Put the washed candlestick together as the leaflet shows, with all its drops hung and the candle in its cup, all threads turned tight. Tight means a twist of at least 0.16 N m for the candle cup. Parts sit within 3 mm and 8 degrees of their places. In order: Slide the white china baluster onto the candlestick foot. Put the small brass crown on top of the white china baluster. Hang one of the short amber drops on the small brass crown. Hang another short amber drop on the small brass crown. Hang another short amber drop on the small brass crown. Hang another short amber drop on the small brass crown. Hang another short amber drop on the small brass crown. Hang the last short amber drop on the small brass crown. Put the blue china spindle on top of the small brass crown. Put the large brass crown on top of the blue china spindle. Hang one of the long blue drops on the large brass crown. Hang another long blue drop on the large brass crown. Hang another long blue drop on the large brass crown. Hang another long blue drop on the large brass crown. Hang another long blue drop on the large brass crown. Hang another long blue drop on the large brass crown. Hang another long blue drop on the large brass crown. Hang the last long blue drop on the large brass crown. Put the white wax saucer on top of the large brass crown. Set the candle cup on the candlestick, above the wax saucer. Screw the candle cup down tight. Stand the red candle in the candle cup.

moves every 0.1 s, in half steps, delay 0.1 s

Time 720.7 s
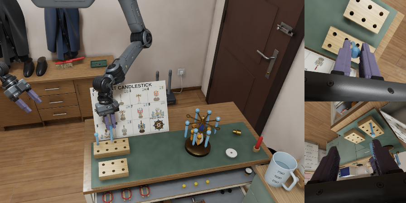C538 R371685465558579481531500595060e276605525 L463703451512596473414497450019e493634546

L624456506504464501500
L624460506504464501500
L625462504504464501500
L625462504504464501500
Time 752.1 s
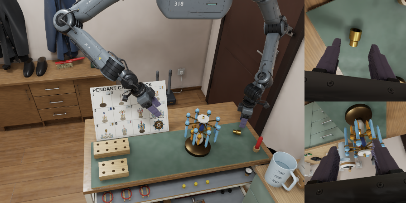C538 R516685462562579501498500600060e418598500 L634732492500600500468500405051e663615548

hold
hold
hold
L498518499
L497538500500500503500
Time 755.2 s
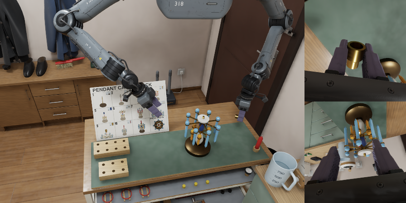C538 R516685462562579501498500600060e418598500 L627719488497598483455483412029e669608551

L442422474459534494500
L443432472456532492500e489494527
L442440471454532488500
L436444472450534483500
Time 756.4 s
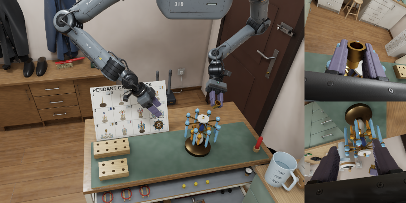C538 R516685462562579501498500600060e418598500 L583683470489530405403475503029e647617563

L438504479450506467500
L454518485465504476500
L478526493484502488500
L494520498495500496500
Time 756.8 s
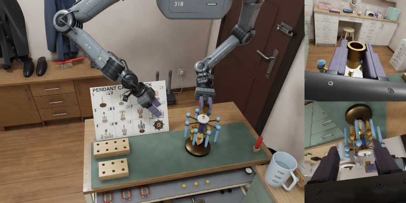C538 R516685462562579501498500600060e418598500 L571685466489502401401499511029e628628557

hold
L500500500500500500500
L502500501
L500502500
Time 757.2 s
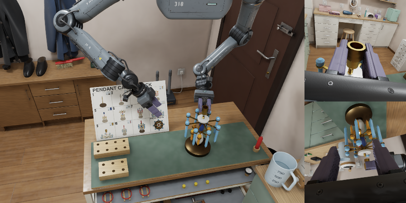C538 R516685462562579501498500600060e418598500 L571687466489501401401500511029e625629556

L499504494501500498500
L500508490500500497500
L500508490500500497500
L500508497
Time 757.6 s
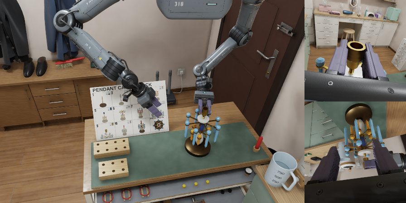C538 R516685462562579501498500600060e418598500 L571688465489501401401501511029e624630555

L500512500
L500514500
L498512499
L502510501
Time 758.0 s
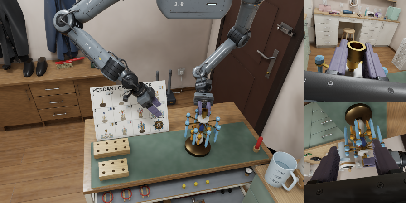C538 R516685462562579501498500600060e418598500 L571691464489501401401501511029e623630554

L502504501
hold
hold
L501500498501500498514
hold
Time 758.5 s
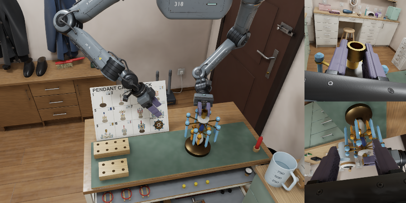C538 R516685462562579501498500600060e418598500 L571692464489501401401501511029e622631554

L503500500498500499500
hold
hold
L500500500
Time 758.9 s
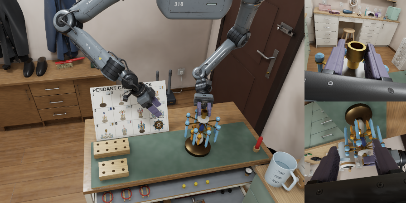C538 R516685462562579501498500600060e418598500 L571692464489501401401501511042e622631553

hold
hold
L500500510
L503500530
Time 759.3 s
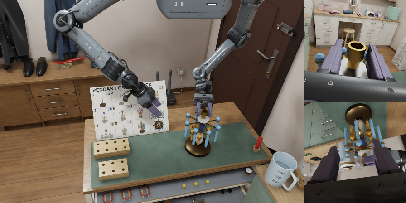C538 R516685462562579501498500600060e418598500 L571692464489501401401501511043e622631553

L505500544
L506500545
L503490532500500500509
L501470516
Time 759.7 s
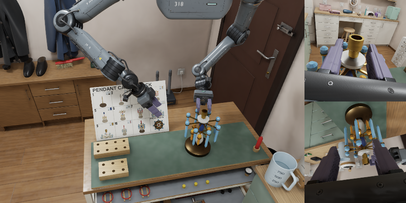C538 R516685462562579501498500600060e418598500 L572692473488501401401501512043e622629557

L504452498503498502500
L508442489508498509500
L516444472519496522500
L525452454532494537500
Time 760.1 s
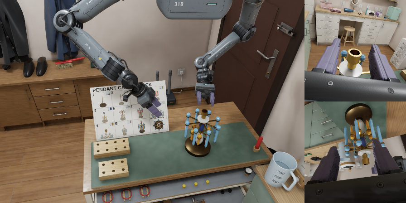C538 R516685462562579501498500600060e418598500 L573681472490506401401496510052e630625561

L524462445541492546500
L517474448545490549500
L505488454548490549500
L497498460549490547500
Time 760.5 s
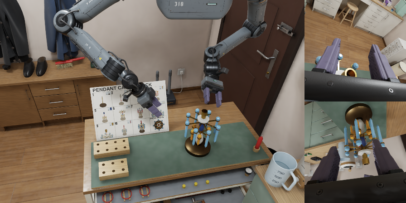C538 R516685462562579501498500600060e418598500 L577674461490534406408461496052e642621561

L491508468551488546500
L484516478553488543500
L478520486555488539500
L471522495559488535500
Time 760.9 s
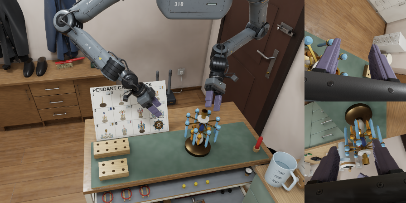C538 R516685462562579501498500600060e418598500 L575676455481563424427439468052e645622557

L471522505559488527500e489520469
L475518513556488519500e472520481
L482516521556486512500e441524495
L487516530559484502500e396528509
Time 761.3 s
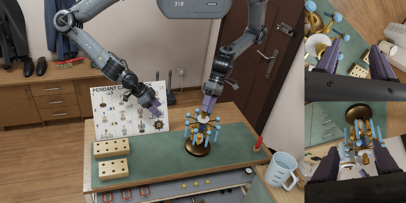C538 R516685462562579501498500600060e418598500 L569680456473585454443448436052e642626551

L495512539560482490500
L503508545555478477500
L514502538546478469500
L521500526529482472500
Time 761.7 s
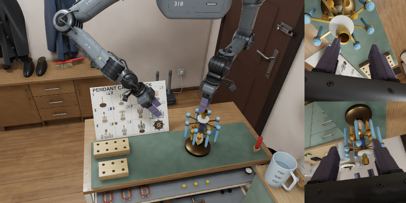C538 R516685462562579501498500600060e418598500 L569682464488599490452485413052e626633547

L508500519516488482500
L506502509507496490500
hold
hold
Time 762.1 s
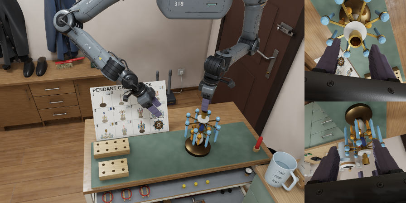C538 R516685462562579501498500600060e418598500 L571682467500600499458499409052e630635536

L500518500503498500500
L498534499
L497544500
L497546500
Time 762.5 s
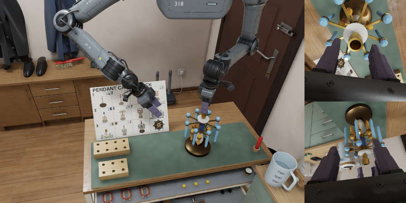C538 R516685462562579501498500600060e418598500 L571687467500600501459501409052e629635536

L500538500
L500526500
L500514500
hold
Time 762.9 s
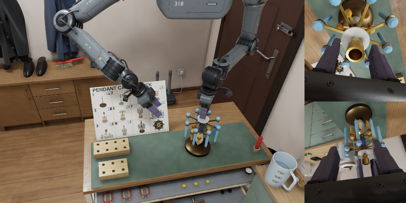C538 R516685462562579501498500600060e418598500 L571694467500600501458501409052e629635536

hold
L500500500500500500476
hold
hold
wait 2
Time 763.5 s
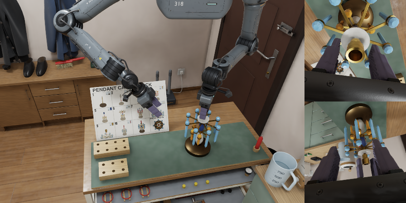C538 R516685462562579501498500600060e418598500 L571695467500600501458501409039e628635536

hold
L500500500500500500497
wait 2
L500500500500528500500
L500500500499562502500
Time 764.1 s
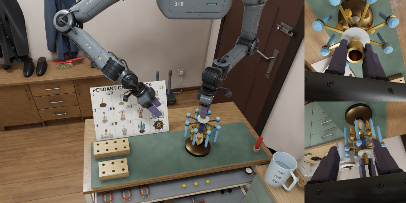C538 R516685462562579501498500600060e418598500 L571695467500600501458501409030e628635536

L500500500499590502500
L500500500500606500500
L500500500500614500500
L500500500500616500500
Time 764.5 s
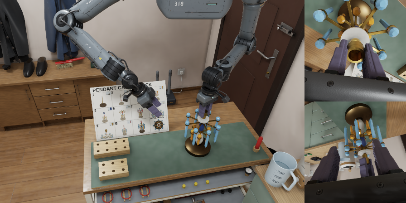C538 R516685462562579501498500600060e418598500 L571695467500600500413500451030e626635538

L500500500500616500500
L500500500500614500500
L498500499500614500500e478502499
L498500499500612500500
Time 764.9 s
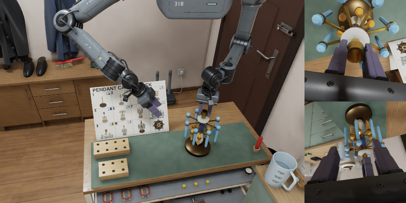C538 R516685462562579501498500600060e418598500 L571695467500600500407500537030e621636539

L498500499500596500500
L498500499500572500511e459502494
L498500499500540500500
L498500499500514500500
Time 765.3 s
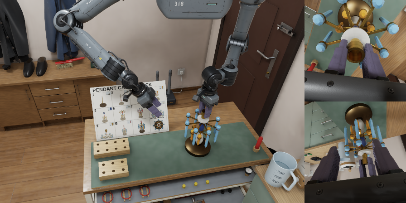C538 R516685462562579501498500600060e418598500 L571695467500600500455500589030e615637538

hold
hold
hold
hold
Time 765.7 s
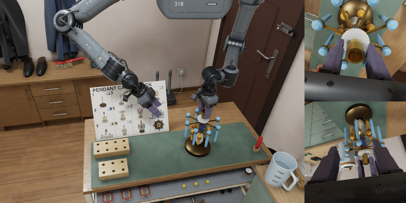C538 R516685462562579501498500600060e418598500 L571695467500600500460500592041e613637538

hold
L502500501500470500500e493500502
L502500501502438501500
L500500500502414501500
L499500502500398500500
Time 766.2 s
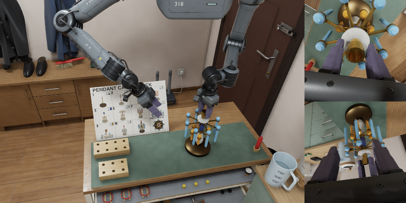C538 R516685462562579501498500600060e418598500 L571695467500600500441500580041e612637538

L502500501498390499500
L500500500500390500500
L498500499499390502500
L499500502500390500500
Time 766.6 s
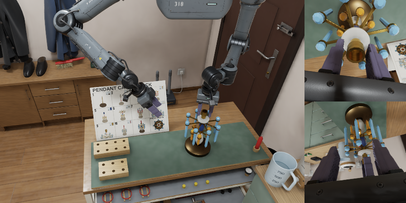C538 R516685462562579501498500600060e418598500 L571695467500600500401500512041e618636539

L502500501500388500500
L500500500500388500500
L501500498498390499500
L500500500498390499500
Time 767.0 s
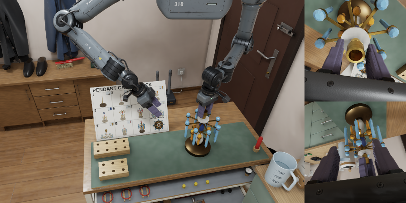C538 R516685462562579501498500600060e418598500 L571695467499600500426500433041e624636539

L500500500500390500500
L498500499500390500500
L500500500500390500500
L500500500500390500500
